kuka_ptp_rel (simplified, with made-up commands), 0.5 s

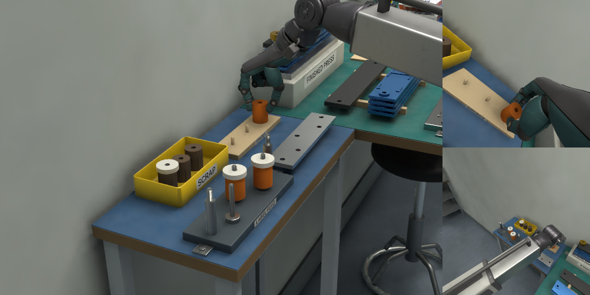R joints -1 97 178 10 -62 -17, 805 63 47, 0 0 -100, 96 29 0, 23, tips 14 29 121, 24 67 123, 6 66 122, -8 30 75, -17 31 67. Torso joints 465. Base. Camera -22 962 575, 65 -61 -45, -70 -71 -4

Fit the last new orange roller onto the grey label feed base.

PTP_REL {A1 -0.43, A2 2.50, A3 1.6, A4 -0.51, A5 -2.38, A6 0.96}
GRIP(7.2)
SET_thumb({thumb_x 1.0, thumb_y 4.3, thumb_z -2.0})
SET_index({index_x 0.0, index_y -4.2, index_z -0.5})
SET_middle({middle_x -0.6, middle_y -3.9, middle_z -0.7})
SET_ring({ring_x 0.3, ring_y -1.6, ring_z -6.0})
SET_little({little_x -0.1, little_y -1.3, little_z -7.1})
